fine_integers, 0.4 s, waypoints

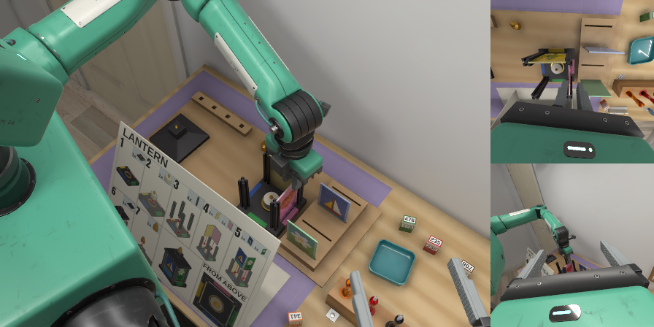R 393 -330 472, 47 88 -7, 88 -47 1, 110. L 479 -13 183, 0 -1 -100, 10 -100 1, 18. Camera 145 -396 1035, 28 47 -84, 82 -57 -5
39280,-32976,47222,-16216,-9840,-15224,11000,47867,-1252,18261,31309,1526,60,1807

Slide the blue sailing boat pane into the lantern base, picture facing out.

39370,-32983,47199,-16219,-9855,-15226,11000,50997,-3635,18643,30450,-7422,72,1978
